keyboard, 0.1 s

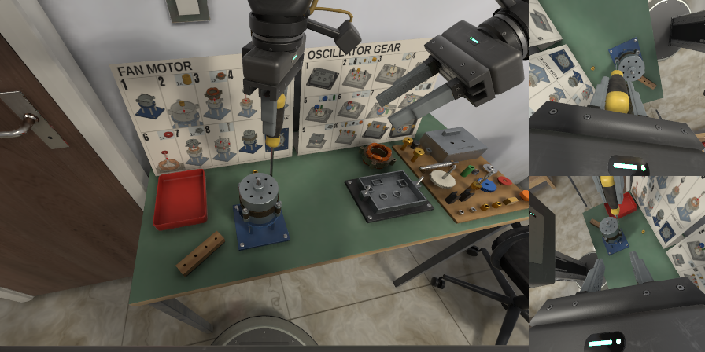R 195 193 298, -71 71 0, 1 0 100, 46. L 16 228 312, -1 100 0, -40 0 -92, 29. Base. Head 0 50. Camera 509, 0 77 64, 100 0 0

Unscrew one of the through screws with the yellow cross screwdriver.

L> q13 x29
